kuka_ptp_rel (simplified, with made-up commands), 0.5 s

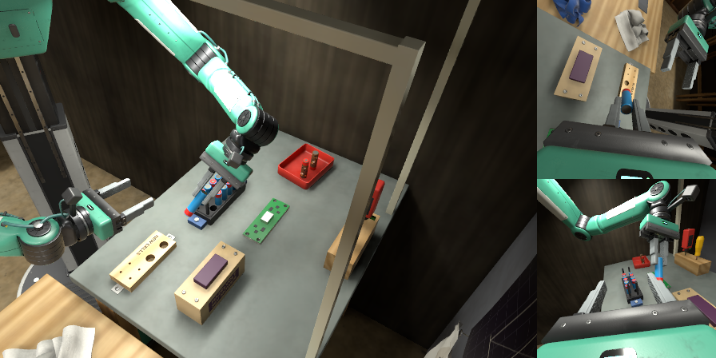R joints 35 10 -75 78 -54 49 -96, 394 214 232, -39 91 -12, 92 39 0, 75. L joints -6 37 7 103 79 -92 140, 436 352 211, 4 -66 -75, -74 -53 42, 20. Torso joints 931. Camera 1068 178 903, -63 34 -70, 43 90 6

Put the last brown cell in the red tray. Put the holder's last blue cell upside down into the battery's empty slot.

R: PTP_REL {A1 -0.12, A2 0.16, A3 -0.12, A4 0.41, A5 -0.07, A6 -0.32, A7 0.37}
L: PTP_REL {A1 -7.91, A2 6.89, A3 -1.26, A4 12.34, A5 -13.92, A6 -0.17, A7 4.31}
L: GRIP(0.9)
